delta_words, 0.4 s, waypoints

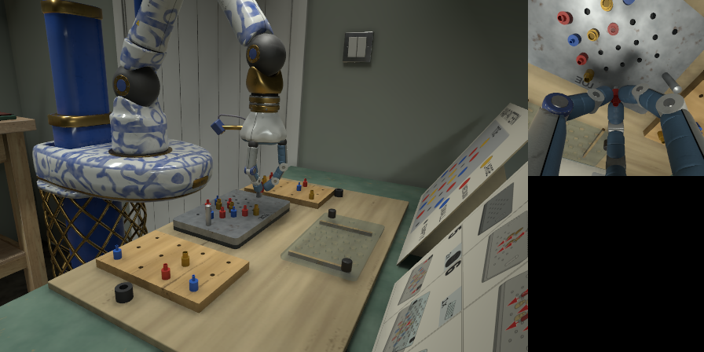R 2 214 669, 0 100 1, 49 0 87, 7, tips 0 -12 146, 11 5 146, -9 5 146. Base. Camera 301, 1 28 96, 100 -3 0

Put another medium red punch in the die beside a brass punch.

R left 16 down 20 near 14 tipaway 0 close 7t500507497i492496495m509495495 B500500500
